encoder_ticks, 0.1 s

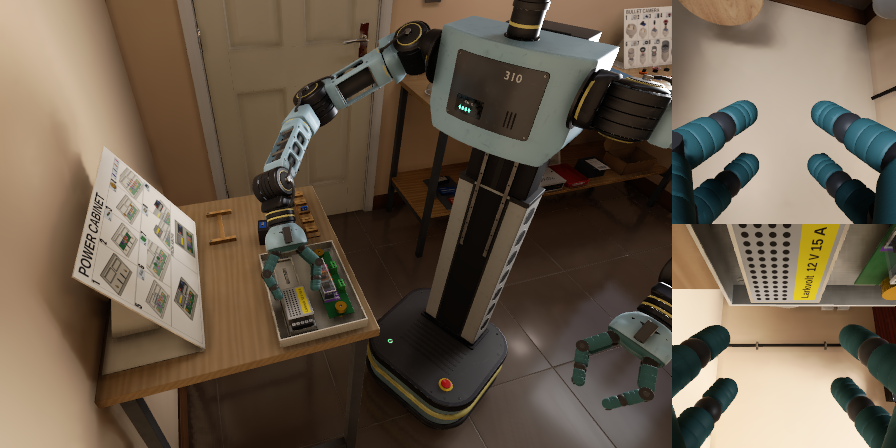R joints 50 40 -64 79 -87 43 45, 587 -94 98, 33 67 -67, -90 44 0, 62, tips 19 -39 131, 19 40 131, -19 38 131, -19 -38 131. L joints 102 117 -128 127 57 -23 -76, 423 411 151, 76 -13 -64, 17 99 0, 30, tips 19 23 131, 19 -23 131, -19 -24 131, -19 23 131. Torso joints 767. Base. Camera 935 346 733, -56 -53 -64, -70 71 2
2617,2498,1317,2947,1059,2539,2559,62,19,-39,131,19,40,131,-19,38,131,-19,-38,131,3208,3380,591,3496,2693,1792,1185,30,19,23,131,19,-23,131,-19,-24,131,-19,23,131,767,0,0,2048

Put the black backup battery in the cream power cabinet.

2614,2499,1318,2951,1058,2533,2558,62,19,-39,132,19,39,131,-19,38,131,-19,-39,131,3208,3380,592,3496,2694,1792,1185,30,19,23,131,19,-23,131,-19,-24,131,-19,23,131,767,0,0,2048
